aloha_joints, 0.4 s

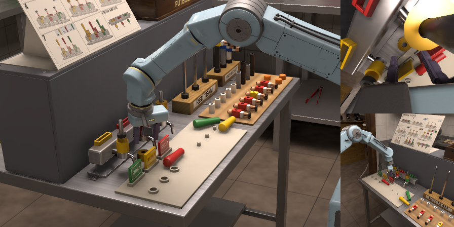R joints -15 60 -16 70 -1 48 25, 732 59 75, 18 -8 -98, -60 -80 -4, 46. Torso joints 576. Base. Camera 8 1260 741, 42 -82 -39, -89 -44 -4
[-0.259, 1.055, -0.279, 1.228, -0.014, 0.835, 0.428, 0.64, 0.576, 0.000, 0.000, 0.000]

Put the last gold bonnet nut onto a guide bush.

[-0.257, 1.063, -0.277, 1.224, -0.012, 0.831, 0.429, 0.57, 0.576, 0.000, 0.000, 0.000]
